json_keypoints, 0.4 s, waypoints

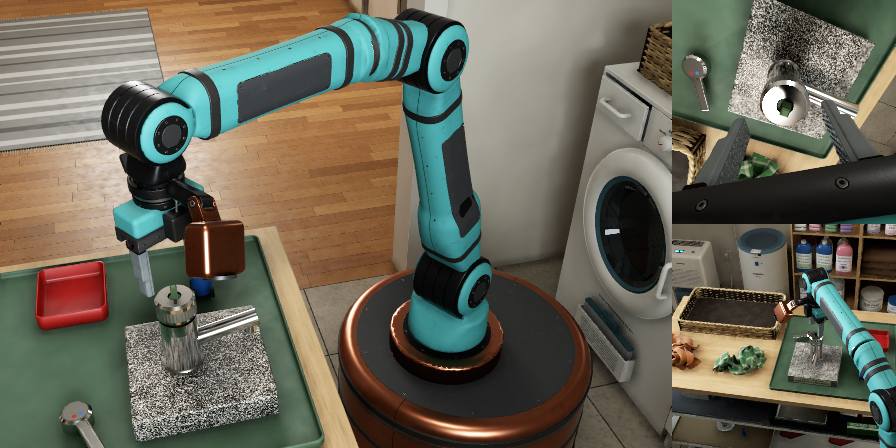R 749 172 1059, 0 0 -100, -97 -26 0, 68. Camera 1025 987 1712, -46 -69 -57, -83 55 1
{"arm": {"points": [749.8, 172.6, 1179.4, 791.7, 183.5, 1059.2, 706.9, 160.6, 1059.6]}}

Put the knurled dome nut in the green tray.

{"arm": {"points": [746.9, 174.2, 1124.0, 790.0, 185.7, 1004.2, 705.2, 162.7, 1003.7]}}
